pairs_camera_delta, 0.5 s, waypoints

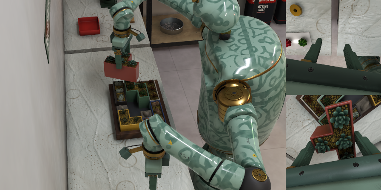R -80 -147 1663, 0 75 66, -30 63 -72, 90. L 32 254 1253, 0 75 66, 6 -66 75, 51. Base. Camera 1191, 0 -75 -66

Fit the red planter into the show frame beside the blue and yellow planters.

R: position x=+55 y=+71 z=-72 rotation rx=-0.2 ry=+36.6 rz=+32.1 grip=-14 | L: position x=+0 y=+0 z=+0 rotation rx=+0.0 ry=+0.0 rz=+0.0 | base forward=+0 left=+0 turn_left=+0.0
